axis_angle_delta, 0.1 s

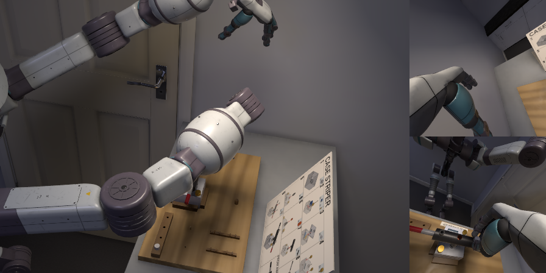R 788 24 163, -2 1 -100, -80 60 2, 6, tips 21 44 153, 34 70 155, 9 70 154. L 940 196 476, -16 34 -93, -99 -4 16, 119, tips 21 14 152, 30 -130 154, 6 -130 154. Base. Camera 548 -1090 1157, 17 76 -63, 98 -17 6

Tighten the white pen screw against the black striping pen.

right position: -0.2 -0.1 0.0; rotation: 0.04 0.01 -1.00 29.0; gripper: 0.0; thumb: 0.2 0.9 -0.3; index: -0.1 -0.6 -0.2; middle: 0.0 -0.3 -0.2
left position: 0.0 -0.1 0.1; thumb: 0.0 0.0 0.0
base: 0.0 0.0 0.0
